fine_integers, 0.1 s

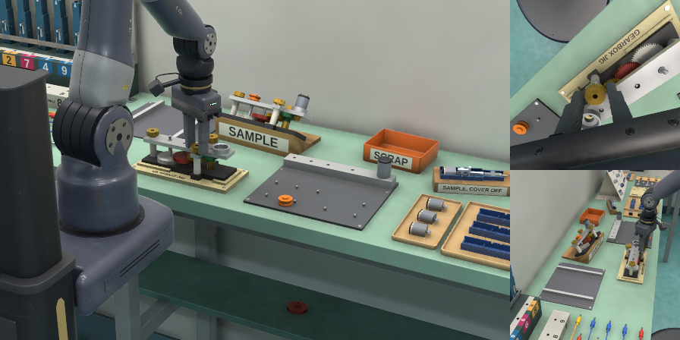R 353 -38 82, 0 0 -100, 39 92 0, 33. Base. Camera -1055 -851 782, 82 39 -42, 44 -90 1
35261,-3762,8185,6312,30763,5,3334,0,0,0

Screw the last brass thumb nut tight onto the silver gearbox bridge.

35214,-3836,8156,6291,30771,-4,34,11,-2,3
